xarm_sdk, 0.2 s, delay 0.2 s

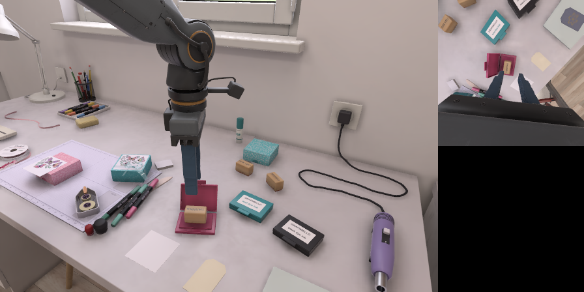R 513 187 888, 1 0 -100, -32 -95 -1, 41. Camera 435 -281 1230, 24 84 -48, 96 -27 1
arm.set_servo_cartesian([512.6, 186.7, 888.2, -179.6, -0.5, -18.8])
arm.set_gripper_position(273)

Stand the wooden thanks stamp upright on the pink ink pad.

arm.set_servo_cartesian([507.6, 168.9, 921.6, -179.7, -0.4, -18.7])
arm.set_gripper_position(747)
